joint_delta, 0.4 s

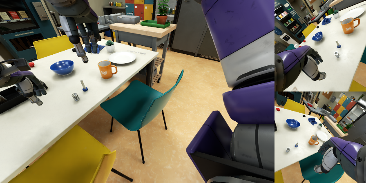R joints 165 37 -99 111 -92 106 -73, 508 -148 276, 0 0 -100, 76 -65 0, 48, tips 15 15 124, 24 78 125, 6 78 125, -10 40 66. L joints 117 27 -68 96 54 -85 49, 618 32 132, 0 0 -100, -97 24 1, 37, tips 15 -21 124, 23 -73 126, 7 -73 125, -9 -40 65. Torso joints 253. Base. Head -42 43. Camera 192 -55 400, 54 -49 -68, -67 -74 0

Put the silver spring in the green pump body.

R499501500501499499500501t500499500i500500500m500500500r500500500 L481371460323463601444501t500501500i500500500m500500500r500500500
